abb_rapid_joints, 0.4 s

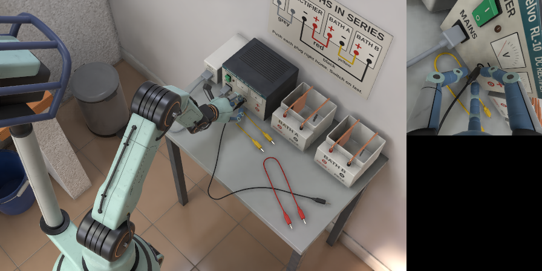R joints -15 35 113 25 -34 46, 615 123 893, 82 0 -57, 29 -87 41, 28, tips 0 -22 147, 19 11 146, -18 12 146. Torso joints 255. Base. Camera -132 -551 2391, 33 39 -86, 71 -70 -4
MoveAbsJ [-15.4,35.5,113.2,24.6,-34.2,46.2], vmax, fine, tool0;
g_MoveTo 28.1;
Set_thumb [0.0,-22.4,146.6];
Set_index [19.1,10.5,145.9];
Set_middle [-18.1,12.4,146.1];
Set_torso [254.9];
Set_base [0.0,0.0,0.0];

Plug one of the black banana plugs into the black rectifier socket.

MoveAbsJ [-15.5,35.6,114.7,24.2,-35.0,46.8], vmax, fine, tool0;
g_MoveTo 29.9;
Set_thumb [0.0,-23.1,146.1];
Set_index [20.4,11.1,146.1];
Set_middle [-20.1,11.4,147.1];
Set_base [0.1,0.1,0.0];
